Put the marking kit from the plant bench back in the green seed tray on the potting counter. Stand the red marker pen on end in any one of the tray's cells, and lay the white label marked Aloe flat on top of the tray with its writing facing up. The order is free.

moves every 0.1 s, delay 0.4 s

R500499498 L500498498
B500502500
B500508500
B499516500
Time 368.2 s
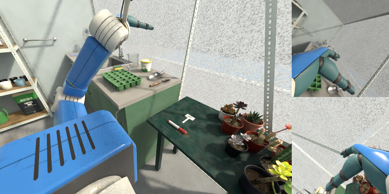C531 R620518300448491585586494551096t515488623i521606624m504606625e611590196 L494495386571507570568520429096t515512623i521394624m504394625e423559344 E553532

R497498502 B499525501
B498532501
B498539501
B498546501
B498552501
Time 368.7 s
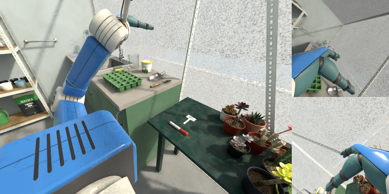C531 R620518300448490585586494551096t515488623i521606624m504606625e609590198 L494494386571507570568520430096t515512623i521394624m504394625e421559346 E553532

B497556501
B497561501
B497564502
B497566502
B497569502
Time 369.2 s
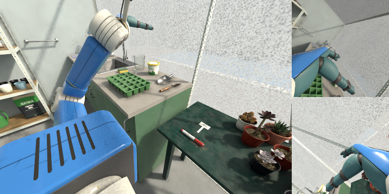C531 R619518300448490585585494551096t515488623i521606624m504606625e610590197 L494495386571507570568520430096t515512623i521394624m504394625e422559345 E553532

B496570502
B496569501
B497569501
B497567502
L500499499 B497563502
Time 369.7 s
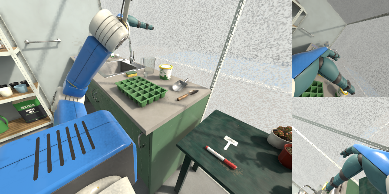C531 R620518300448491585586494551096t515488623i521606624m504606625e610590197 L494495386571507570568520429096t515512623i521394624m504394625e422559344 E553532

B497559501
B497555501
B498549501
B498543501
B498537501
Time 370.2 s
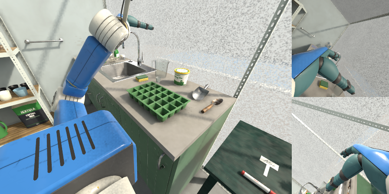C531 R620518299448491585586494551096t515488623i521606624m504606625e613590193 L494496386571507570568519429096t515512623i521394624m504394625e425559341 E553532

B498530501
B499521501
B500513501
hold
hold
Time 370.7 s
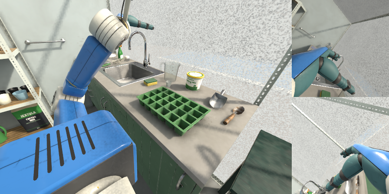C531 R620518299448491585586494551096t515488623i521606624m504606625e611590195 L494495386571507570568520429096t515512623i521394624m504394625e423558343 E553532

hold
hold
hold
hold
hold
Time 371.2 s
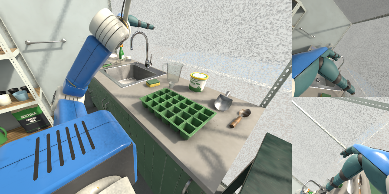C531 R620518299448491585586494551096t515488623i521606624m504606625e611591196 L494495385571507570568520429096t515512623i521394624m504394625e423558344 E553532

hold
hold
E499500
E484503
E456509
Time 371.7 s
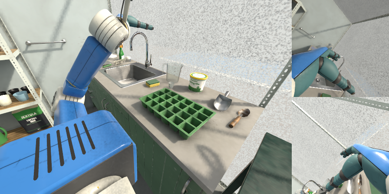C531 R620518300448491585586494551096t515488623i521606624m504606625e611590196 L494495386571507570568520429096t515512623i521394624m504394625e423559344 E553532

E422516
E394521
E378524
E378524
E395521
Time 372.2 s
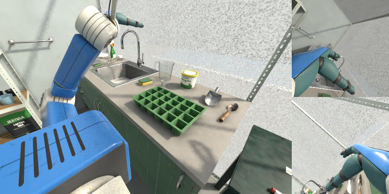C533 R608517318436491576576494564096t515488623i521606624m504606625e615590214 L470495384559507580578520441096t515512623i521394624m504394625e406559331 E544534

E426515
hold
hold
hold
hold
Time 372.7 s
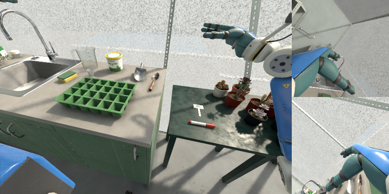C540 R540515365404491527527494596096t515488623i521606624m504606625e604588284 L389492342504507600598520495096t515512623i521394624m504394625e366556263 E510541

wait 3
Rm500499500
Ri498500500m500485500
Ri496500500m500453485
Ri495500500m501445465
Rm502457453
Ri498500500m502481464
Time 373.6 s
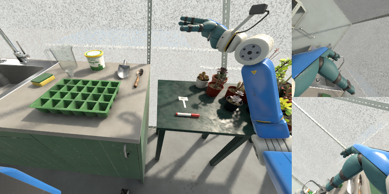C541 R532515368403491521521494597096t515488623i521606624m504605625e601587290 L383492336498507600598520501096t515512623i521394624m504394625e364556255 E506541

hold
Rm501499494
Rm500500498
R502501500500500499500t500511501i499489501
R505505501500500498500
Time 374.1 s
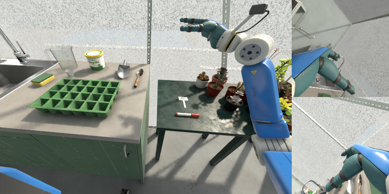C541 R532515368403491521521494597071t515488623i516604624m506544578e601587290 L383492336498507600598520501096t515512623i521394624m504394625e364556255 E506541

R510512504499500496500t500513501i500487500
R515519507498499494500t500510497i500487490
R520526511498499491500t500511490i500487485
R525533514498499489500t501513483i501490484
R528540516498499487500i500497492
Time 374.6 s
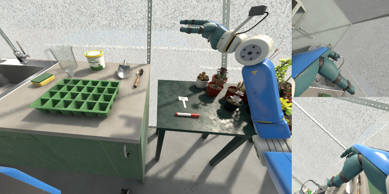C541 R534517369402494521521493598054t515499624i515593625m506544575e602587289 L383492336498507600598520501096t515512623i521394624m504394625e364556255 E506541

R529543516497499486500t500504492i501499497e508501491
R528544516497499486500t499501500i500499500e505501494
R527546516497499485500t499504500i501495498m500500498e505500495
R526546516497499485500t500501499i500500499m500500499e504499496
R526547515497499485500
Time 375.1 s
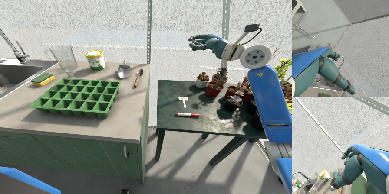C541 R545536376403514519518494598031t516515608i516579609m506544575e608587284 L383492336498507600598520501096t515512623i521394624m504394625e364556255 E506541

R525547515497499485500m500500501
R523548514497499485500
R522549513497499485500
R521550513497499485500
R520550512497499486500
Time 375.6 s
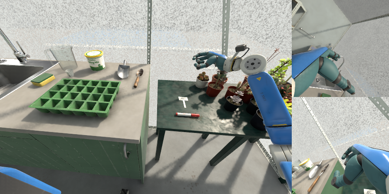C541 R559562384409539515514495599029t516516607i516578607m506544574e610587282 L383492336498507600598520501096t515512623i521394624m504394625e364556255 E506541

R518550512497499486500
R517551511497499485500e492502507
R516549510497500485500e492502508
R514544508497500487500e492502507
R511537507498500489500
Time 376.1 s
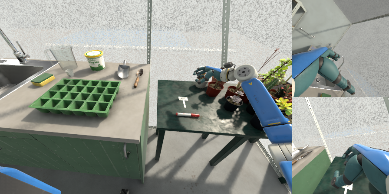C541 R570589391421561510511497599030t516516607i516578607m506544574e609587283 L383492336498507600598520501096t515512623i521394624m504394625e364556255 E506541

R508528505499499492500
R506520503499500494500
R503510501499500497500
R501504500
R500500499500500499500
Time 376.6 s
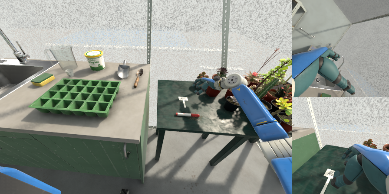C541 R577611395436576506509500600030t516516607i516578607m506544574e605587286 L383492336498507600598520501096t515512623i521394624m504394625e364556255 E506541

R500498499
hold
R501498499
hold
R501498499
